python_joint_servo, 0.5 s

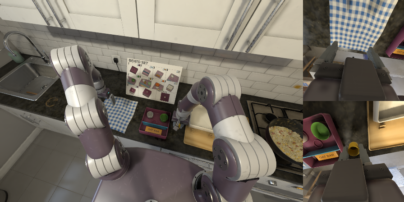R joints -22 26 37 99 -2 17 27, 382 -62 96, 1 -1 -100, -6 -100 1, 35. L joints 35 35 12 100 0 33 -35, 394 426 167, 0 0 -100, 0 -100 0, 94. Torso joints 871. Base. Camera 14 20 828, 57 15 -81, 25 -97 0
right.servo_j([-0.380, 0.455, 0.653, 1.724, -0.032, 0.305, 0.473])
right.gripper.move(0.035)
left.servo_j([0.618, 0.610, 0.204, 1.744, -0.001, 0.584, -0.617])
left.gripper.move(0.094)
torso.move(0.871)
base.move(0.000, 0.000, 0.000)

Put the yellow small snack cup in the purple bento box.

right.servo_j([-0.644, 0.642, 0.533, 1.472, -0.015, 0.484, 0.669])
right.gripper.move(0.032)
left.servo_j([0.617, 0.609, 0.204, 1.744, 0.000, 0.584, -0.618])
